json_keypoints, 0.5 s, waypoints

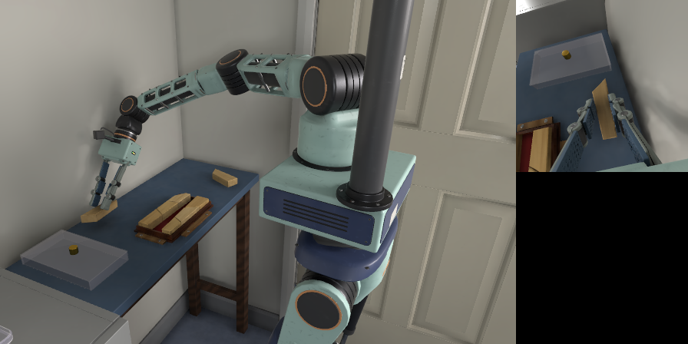R 650 81 68, -7 64 -77, 99 12 1, 26. Base. Camera -212 723 625, 44 -79 -42, -87 -50 2
{"arm": {"points": [657.9, 5.0, 160.6, 626.7, 78.7, 68.3, 672.7, 84.2, 68.7]}, "base": [0.0, 0.0, 0.000]}

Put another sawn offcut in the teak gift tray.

{"arm": {"points": [546.4, -110.3, 191.0, 519.8, -35.5, 99.2, 555.3, -31.3, 99.4]}}
